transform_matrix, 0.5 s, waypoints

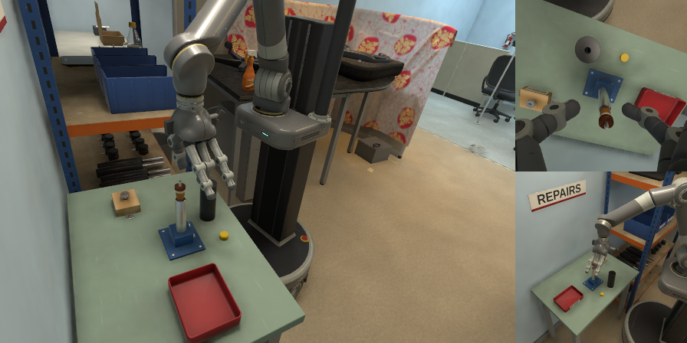R 534 178 213, 0 2 -100, 0 100 2, 60, tips 0 -42 167, 30 124 157, 0 41 169, -30 123 158. Camera 905 732 639, -64 -56 -53, -71 69 12
matrix: -1.000 0.000 -0.003 0.534 0.000 1.000 0.023 0.178 0.003 0.023 -1.000 0.213; gripper: 0.060; thumb: 0.000 -0.042 0.167; index: 0.030 0.124 0.157; middle: 0.000 0.041 0.169; ring: -0.030 0.123 0.158

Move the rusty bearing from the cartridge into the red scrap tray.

matrix: -1.000 0.001 0.000 0.575 0.001 1.000 -0.002 0.191 0.000 -0.002 -1.000 0.227; thumb: 0.000 -0.043 0.167; index: 0.030 0.124 0.158; middle: 0.000 0.040 0.170; ring: -0.030 0.125 0.157
